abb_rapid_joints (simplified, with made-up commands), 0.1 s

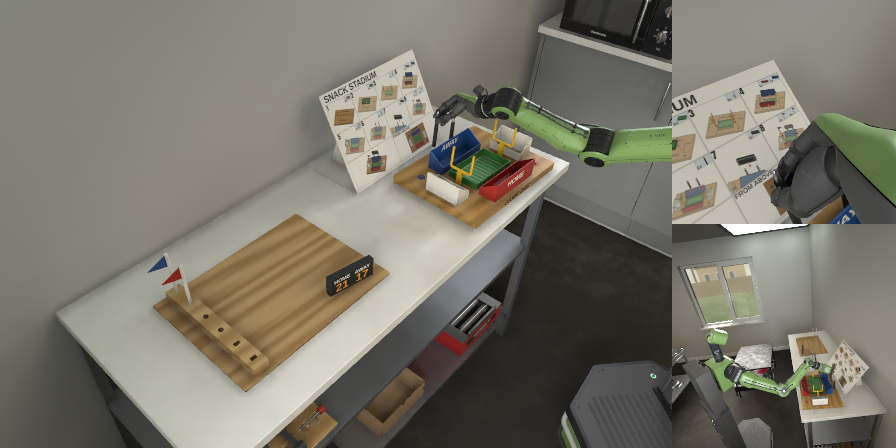R joints 39 44 73 -69 101, 639 -612 1026, 76 -12 -64, -14 -99 2, 6, tips 15 37 124, 21 58 125, 4 58 125, -12 52 122. Torso joints 658. Base. Camera 1082 864 1917, -7 -75 -65, -100 10 0
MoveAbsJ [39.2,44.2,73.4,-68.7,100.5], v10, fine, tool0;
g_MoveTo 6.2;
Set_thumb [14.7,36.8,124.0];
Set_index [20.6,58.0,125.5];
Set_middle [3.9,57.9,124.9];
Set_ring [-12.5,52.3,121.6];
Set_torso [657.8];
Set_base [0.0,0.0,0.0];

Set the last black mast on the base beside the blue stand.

MoveAbsJ [39.4,44.2,73.5,-68.9,100.5], v40, fine, tool0;
g_MoveTo 0.0;
Set_thumb [15.9,47.2,120.6];
Set_index [20.2,51.2,123.3];
Set_middle [4.2,55.1,124.2];
Set_ring [-12.5,52.7,121.6];
Set_base [-0.4,0.0,0.1];
